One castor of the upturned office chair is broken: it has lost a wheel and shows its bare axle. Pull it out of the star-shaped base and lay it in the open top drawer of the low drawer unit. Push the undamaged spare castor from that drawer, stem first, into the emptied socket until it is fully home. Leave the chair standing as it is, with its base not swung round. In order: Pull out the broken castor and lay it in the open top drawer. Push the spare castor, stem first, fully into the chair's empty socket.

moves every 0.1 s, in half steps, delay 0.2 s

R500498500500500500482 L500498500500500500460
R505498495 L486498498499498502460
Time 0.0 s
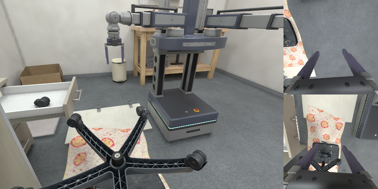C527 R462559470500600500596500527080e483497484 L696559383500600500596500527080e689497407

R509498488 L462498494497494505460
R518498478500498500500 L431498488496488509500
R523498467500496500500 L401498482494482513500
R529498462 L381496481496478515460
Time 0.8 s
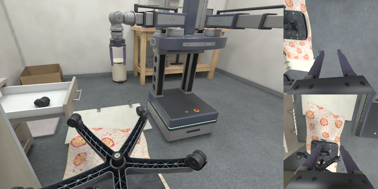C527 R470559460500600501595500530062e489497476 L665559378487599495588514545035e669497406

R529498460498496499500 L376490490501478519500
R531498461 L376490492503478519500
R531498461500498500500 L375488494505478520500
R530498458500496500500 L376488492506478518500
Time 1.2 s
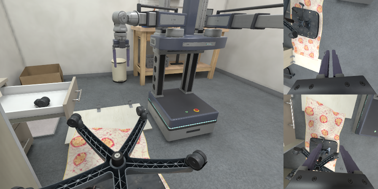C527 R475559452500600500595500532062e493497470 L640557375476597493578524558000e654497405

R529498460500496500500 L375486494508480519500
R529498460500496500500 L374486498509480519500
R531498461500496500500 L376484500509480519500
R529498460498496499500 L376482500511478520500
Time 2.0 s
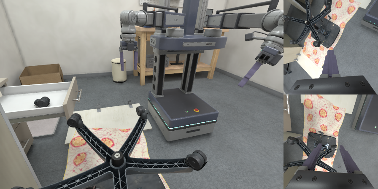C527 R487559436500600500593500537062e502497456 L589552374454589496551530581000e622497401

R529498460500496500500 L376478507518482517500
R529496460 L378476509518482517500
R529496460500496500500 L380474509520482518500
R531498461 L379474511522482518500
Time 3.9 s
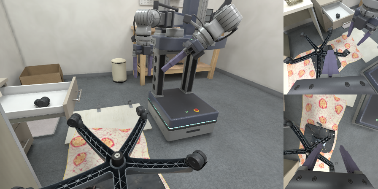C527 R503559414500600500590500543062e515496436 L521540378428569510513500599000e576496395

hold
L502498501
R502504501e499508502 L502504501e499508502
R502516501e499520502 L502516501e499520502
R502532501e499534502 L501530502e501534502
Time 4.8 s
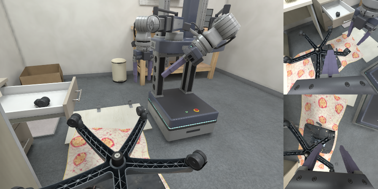C527 R503568414500600500590500543062e515505436 L522549378429570510513500599000e576505395

R502558501e498548499 L500552500e498548501
R502560501e498548499 L502552501e498548501
R502558501e500548500 L502550501e499548502
R500558500e498548499 L501552502e499548502
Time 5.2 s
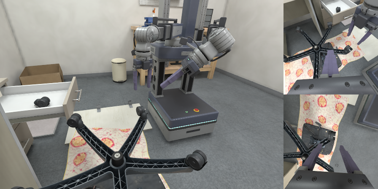C527 R503578414500600500590500543062e515515436 L522559378430570510513500599000e576515395

R499556502e498548499 L502550501e499548502
R501558502e498548501 L502552501e499548502
R502556501e500548500 L502550501e500548500
R502558501e498548499 L502550501e499548502
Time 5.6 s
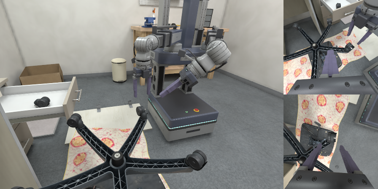C527 R503588414500600500590500543062e515525436 L522569378430570510513500599000e576525396

R500556500e498548499 L500548500e499548502
R500550500e498548499 L500542500e504548501
R502538501e498540499 L501532502e506540502
R502520501e500522500 L502516501e504522501
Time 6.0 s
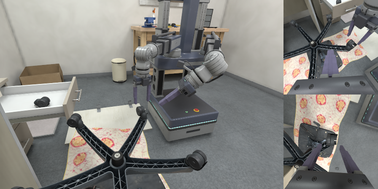C527 R503598414500600500590500543062e515535436 L522579378429570510513500599000e576535395

hold
hold
hold
hold
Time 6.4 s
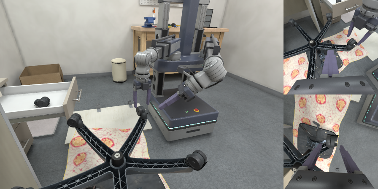C527 R503601414500600500590500543062e515538436 L522581378428569510513500599000e576538395

L501498502
R500510500e498512501 L501508502e501512502
R502526501e498530501 L501526502e499530502
R502542501e499542502 L500542500e499542502
R502546501e499548502 L500544500e500548500
R499538502e498542501 L500538500e500542500
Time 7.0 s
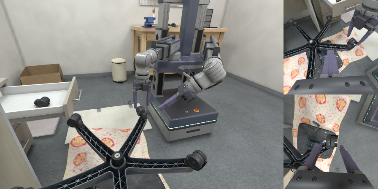C527 R503604414500600500590500543062e515542436 L522585378428569510513500599000e576542396

R499522502e498526501 L502522501e502526501
hold
hold
hold
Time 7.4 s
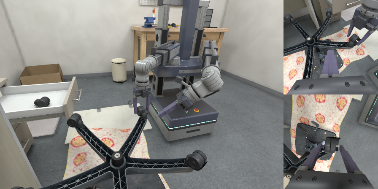C527 R503611414500600500590500543062e515548436 L522592378428569510513500599000e576548395

hold
R504498501500506500493
R505498503500516500500
R507498504500526500500
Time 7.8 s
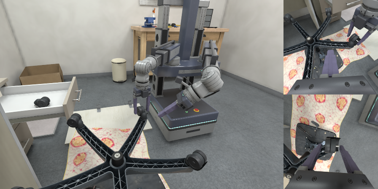C527 R503611414500600500591500542062e515548436 L522592378428569510513500599000e576548395

R507498504500534500500
R508498502500538500500
R508498502500538500500
R508498502498538499500
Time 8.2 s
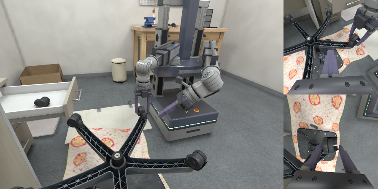C527 R505611415500600500598500521055e516548437 L522592378428569510513500599000e576548395

R508498502498538499500
R508498500500540500500
R508498500500538500500
R508498500500538500500
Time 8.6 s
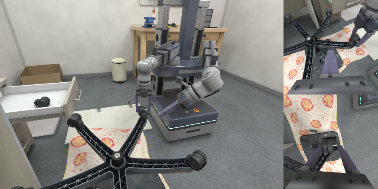C527 R506611415500600500600500494055e517548438 L522592378428569510513500599000e576548395

R508498500500538500500
R509498498500538500500
R507498498500538500500
R507498496500540500500
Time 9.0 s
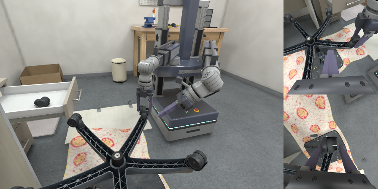C527 R508611415500600500595500468055e518548438 L522592378428569510513500599000e576548395

R507498496500540500500
R507498496500538500500 L498496501
R507498498500538500500 L495496505
R507498498500538500500 L492498508500502500500
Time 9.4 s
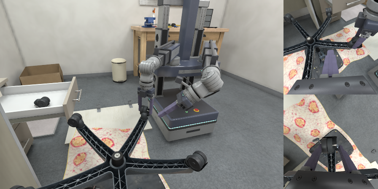C527 R509611414500600500583500444055e519548437 L522592378428569510513500599000e576548395

R505498495500538500500 L489498510500504500500
R505496495500538500500 L487498509500504500500
R505498495500538500500 L485496509500504500500
R505498495500538500500 L487496509500504500500
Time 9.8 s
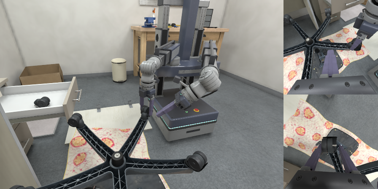C527 R510611413500600500567500426055e520548436 L520592380429569511515500599000e575548396

R503498495500538500500 L487498509500504500500
R503496495500538500500 L487498509500504500500
R504496493500538500500 L487498509500504500500
R504496493500538500500 L487496509500504500500
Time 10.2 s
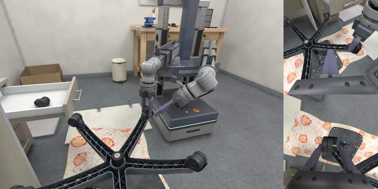C527 R511611412500600500542500409055e520548435 L517592381429569513518500598000e571548396

R502498492500538500500 L487498509500504500500
R502498494498538499500 L487498509500504500500
R502498494498538499500 L487498509498504499500
R502498494499538502500 L487496509498504499500
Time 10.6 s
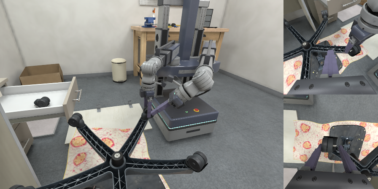C527 R511611410500600500516500401055e520548433 L514592383430570515521499598000e568548396

R502498492499538502500 L487496511500504500500
R500498492500538500500 L487496509500504500500
R500498492500540500511 L485498509500504500500
R498498491500538500500 L487498509500504500500
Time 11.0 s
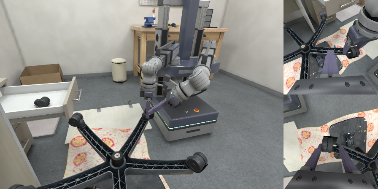C527 R511611409500600500489500401055e521548432 L511592385430570517523500597000e566548397

R498498493498536499500 L487498509500504500500
R495498495496522493500 L487498509500504500500
R494496500495508486500 L487496509500504500500
R491492504492500475500 L487496509500504500500
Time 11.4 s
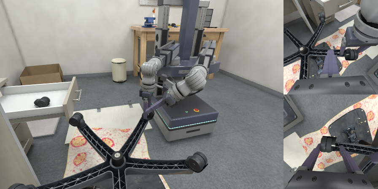C527 R511611408502600499467500406066e519548431 L508592387431570519526500597000e563548397

R488488505490498468500 L487496509500504500500
R488482507487496463500 L487496511500504500500
R488476507487496463500 L487496509500504500500
R486470505487496463500 L487498509500504500500
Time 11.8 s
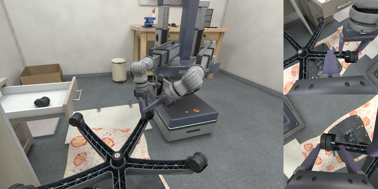C527 R508609408522597493467501405066e507548435 L505592388431570521529500596000e560548398

R486466505487498463500 L487498509498504499500
R488460505489498464500 L487498509498504499500
R488456507488496466500 L487496509500504500500
R486452505488496466500 L487496509500504500500
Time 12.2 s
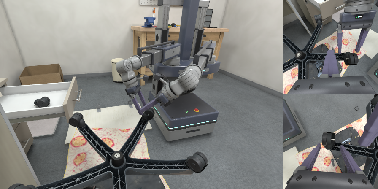C527 R506603409546588486469501405066e492548439 L502592390432570522531500595000e557548398

R486446505486498465500 L487496509500504500500
R491452504489498470500 L490496508
R495462505494498478500 L493496504500502500500
R498476501
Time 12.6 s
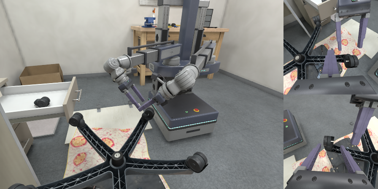C527 R503594410565573480471499404066e479548442 L500592392433570524534500594000e554548398

R499488502499500496500
hold
R502496501
hold
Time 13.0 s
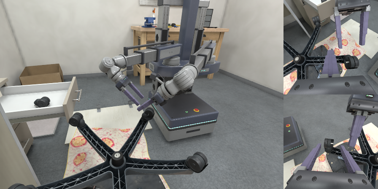C527 R502592411569569479472500404066e476548442 L499592392433570524534500594000e554548398

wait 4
R513498507
R519498515
R517498515
R507496506
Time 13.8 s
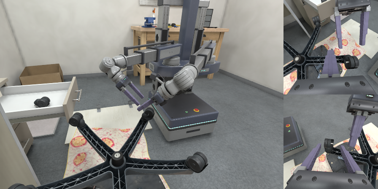C527 R504592411569569480472500404066e478548443 L499592392433570524534500594000e554548398

hold
hold
hold
R502500501 L501500502
R502512501e500514500 L501512502e498514501
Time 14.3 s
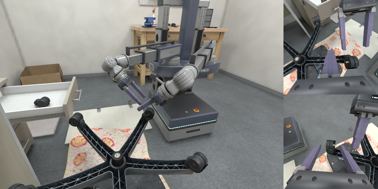C527 R505592412569569479472500404066e479548444 L499592392433570524534500594000e554548398

R502528501e500530500 L500528500e498530499
R500544500e501542498 L500544500e496542499
R500556500e504548499 L500556500e494548500
R500558500e504548499 L502558501e493548502
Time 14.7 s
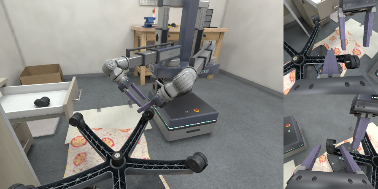C527 R505597412569570480472500404066e479553444 L499597392433570524534500594000e554553398

R501556502e504548499 L502556501e496548501
R501552502e502548501 L502552501e498548499
R502550501e500548500 L500550500e498548499
R500552500e501548498 L500550500e498548499
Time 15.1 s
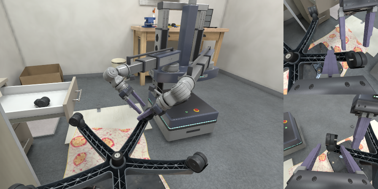C527 R505608413568571480472500404066e480564444 L499608392434571524534500594000e553564399

R500548500e498548499 L502546501e501548498
R500534500e494544500 L502534501e505544497
R500516500e496526501 L502518501e505526497
hold
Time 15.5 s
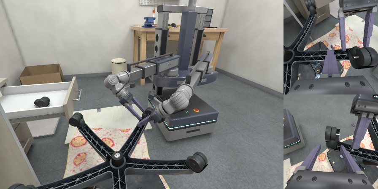C527 R505617412568570480472500404066e479571444 L499617392433571524534500594000e553571399

hold
R501498502499500502473
R501500502 L502498501
R501500502501500502500 L503500503499500498500
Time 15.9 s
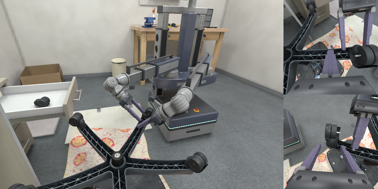C527 R505618413569570479472500404066e479574444 L499618392433570524534500594000e554574399

L503502503
L503502503499500496500
R505498505 L503504503499500496500
R509498504 L503504503
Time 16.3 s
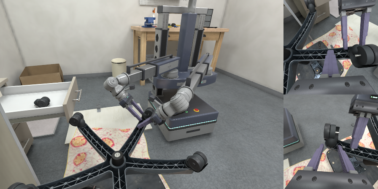C527 R505618412568570479471499404042e479574444 L500619392434571524534500594000e554574399

R514498504 L503502503499500498500
R518498503 L503502503499500498500
R518500503 L503504503499500496500
R516500502 L503504503499500496500
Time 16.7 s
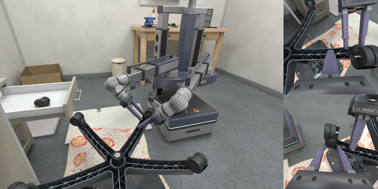C527 R506618412568570478471499404040e480574444 L500620393436573523534500594000e553574400

R512500503504498501460 L505502503
L505504503497502497500
L503506505497502495500
R503498503 L505506505
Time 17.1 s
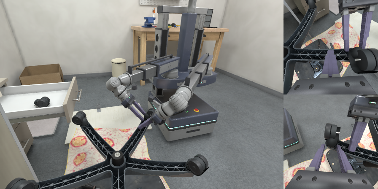C527 R508618411568570479471499404040e482574444 L501621393437574523534500594000e553574400

L505508505500500494500
L503508503498500493500
L499508502
L497508503
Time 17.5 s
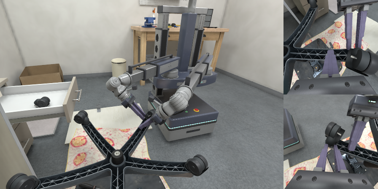C527 R508618412568571480471500404009e482574443 L502621394438575523535499594000e553574401

hold
hold
R501498498499500498540 L497502505498500501500
R498496499499502498540 L497496505501500504500
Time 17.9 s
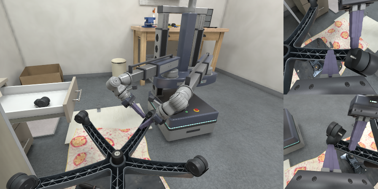C527 R508618412568571480472500404000e482574443 L502621393438575523534499594000e553574400

R500496500499506498540 L498490506502502507500
R504494501499514498540 L500486508502502509500
R506494500499524498540 L500488506502500507500
R508494500499530498534 L502492499501498502500
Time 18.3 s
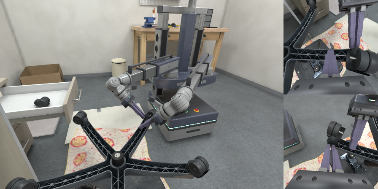C527 R508618412568569477468500405014e482574445 L502620393435572524535500594000e555574400

R506494500500534500500 L503496488500496500500
R507492498500534500500 L504496485500494500500
R506494500498534499500 L504496485500492500500
R508494500498534499500 L504498485500492500500
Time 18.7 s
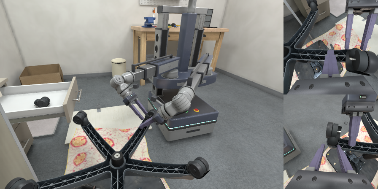C527 R509617412562569462448500415048e487574454 L502619392434571522532500595000e556574400

R508494500499534498500 L504498485500492500500
R509494498499534498500 L504498485500492500500
R507494498498528499500 L503496488500494500500
R504496499498520499500 L503496490500496500500
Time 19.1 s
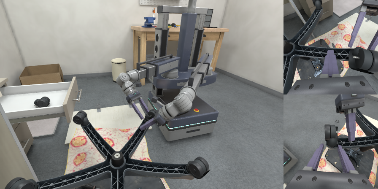C527 R510617412552568448429500430048e495574463 L503619389433571519527500596000e557574399

R502496501500512500500
hold
hold
hold
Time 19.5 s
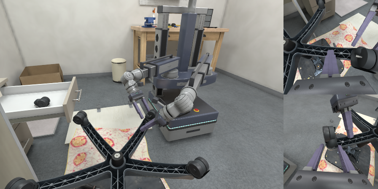C527 R511617412547567443422500437048e499574466 L503619387432571518525500597000e558574399

R499498496500490500500
R496496493500480500492
R496496493500472500500
R499496496500468500500
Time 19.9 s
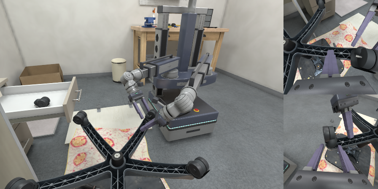C527 R511617411549567445425500434048e498574465 L503619387432571518525500597000e558574399

R501498496500466500500
R503498495500470500500
R505498495500482500500
R507496496500492500500
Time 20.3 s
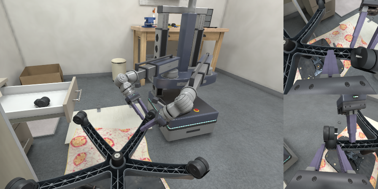C527 R510617410561567458443500418040e489574455 L503619387432571518525500597000e558574399

R507496496
R508496494
R507498496
hold
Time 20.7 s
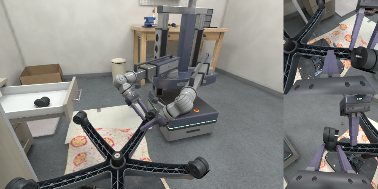C527 R512617409562567460446500416040e489574453 L503619387432571518525500597000e558574399

hold
R502496501500500500460
hold
hold
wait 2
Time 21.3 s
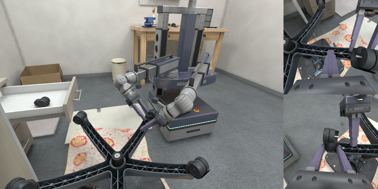C527 R512617408562567460446500416039e490574452 L503619387432571518525500597000e558574399

hold
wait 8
R498496501 L495498503
R493496502 L489498503
R488496505 L486498507
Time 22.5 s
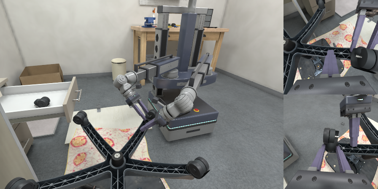C527 R512617408562567460446500416035e490574452 L503619387432571518525500597000e558574399

R483496508 L488498507500498500500
R481496509 L490498508
R481496509 L490498506
R481496508 L488498505498500499500
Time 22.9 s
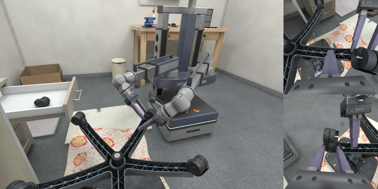C527 R510617410562567460446500416035e488574453 L500619389432572517524500597000e555574400

R484496506 L490500506499500498500
R486496505 L493502504
R491496504 L495502503499500498500
R494496500 L498502501499500498500
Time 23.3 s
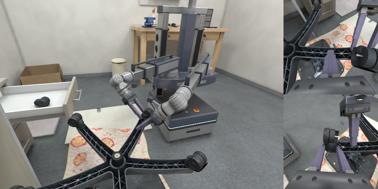C527 R506617411562567460446500416035e485574454 L498620390433573517524500597000e553574401

L499502502499500496500
L500502500
hold
L500500500
